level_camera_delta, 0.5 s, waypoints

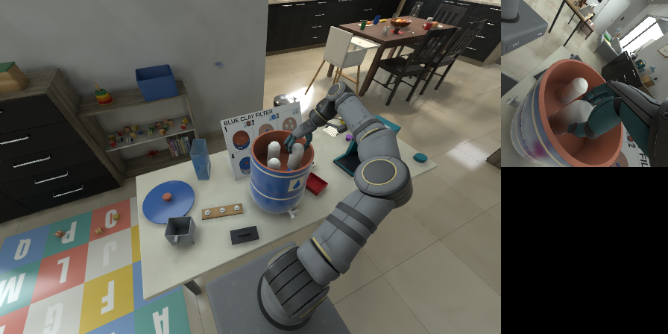R 169 483 520, 0 100 0, -98 0 -18, 40, tips 13 13 104, 19 65 105, 3 64 105. Base. Head -25 48. Camera 779, 0 74 67, 100 0 0

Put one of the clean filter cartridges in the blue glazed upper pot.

R501517500500492500485t502531491i498480495m501489497 B500500500
